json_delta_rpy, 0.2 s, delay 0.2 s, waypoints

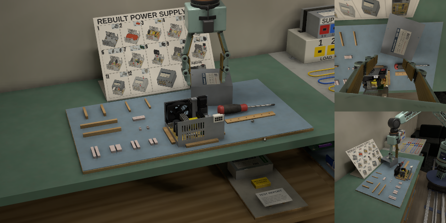R 1029 -119 128, -1 0 -100, -95 -32 0, 99. Base. Camera 802 1435 816, 20 -86 -46, -98 -21 -3

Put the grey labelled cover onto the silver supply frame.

{"arm": {"position": {"x": 0.5, "y": -36.4, "z": -8.5}, "rotation": {"roll": -0.2, "pitch": -0.1, "yaw": 28.5}, "grip": 0.91}, "base": {"forward": 0.1, "left": 0.0, "turn_left": 0.0}}
